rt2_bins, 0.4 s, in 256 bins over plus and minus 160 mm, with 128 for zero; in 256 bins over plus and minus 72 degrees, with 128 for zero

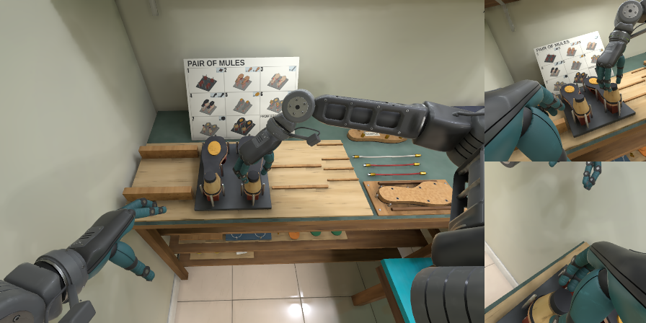R 442 -346 1020, 1 3 -100, 42 91 3, 42, tips 15 18 124, 24 75 125, 7 75 126, -10 40 66. L 437 -51 1107, -14 -39 -91, -70 69 -18, 96, tips 15 12 123, 21 -106 124, 4 -106 125, -13 -107 122. Head -46 50. Camera 213 -56 1520, 44 -46 -77, -72 -69 0

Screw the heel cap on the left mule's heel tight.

0 129 127 128 128 128 212 143 128 128 128 128 128 128 128 128 128 128 128 128 128 128 128 128 128 128 0 128 128 128 128 128 128 128 128 128 128 128 128 128 128
